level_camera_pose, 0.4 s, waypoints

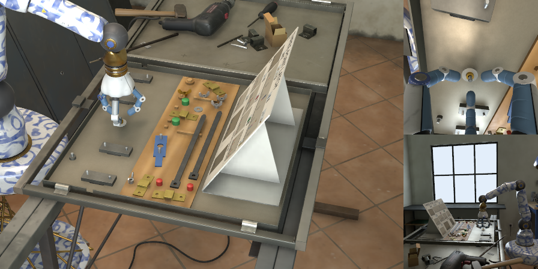R -212 1096 1513, 1 100 0, 82 0 -57, 42, tips 0 -29 133, 25 14 132, -25 15 132. Base. Camera 2024, 1 61 80, 100 -1 0
R447774628501600500582500443042t500500500i500500500m500500500 B500500500

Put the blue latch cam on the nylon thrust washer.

R452769623501600500584499445041
